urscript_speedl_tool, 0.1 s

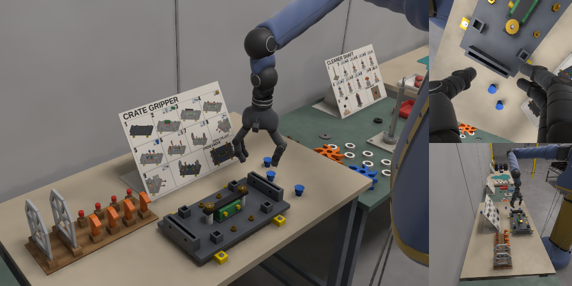R 143 755 1218, -1 100 0, -94 -1 34, 75, tips 0 -55 177, 15 42 178, -15 42 178. Base. Camera 919, 1 50 86, 100 -1 0

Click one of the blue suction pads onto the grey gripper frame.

speedl(in_tool([-0.083, -0.022, 0.022, 0.00, 0.00, 0.00]), a=5)
rq_move(160)
set_thumb([0.000, 0.037, 0.000])
set_index([0.000, -0.034, 0.000])
set_middle([0.000, -0.034, 0.000])
set_base([0.000, 0.000, 0.00])
